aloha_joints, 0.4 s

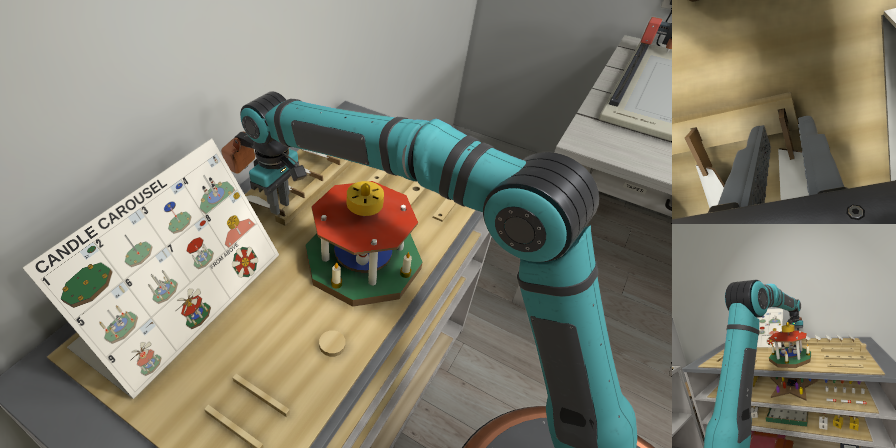R joints 13 22 82 0 78 -7, 842 -176 57, -4 0 -100, 9 100 0, 24. Base. Camera 323 521 834, 34 -63 -70, -88 -48 0
[0.220, 0.383, 1.433, -0.006, 1.365, -0.130, 0.22, 0.000, 0.000, 0.000]

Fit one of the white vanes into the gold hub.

[0.219, 0.386, 1.454, -0.009, 1.337, -0.128, 0.22, 0.000, 0.000, 0.000]
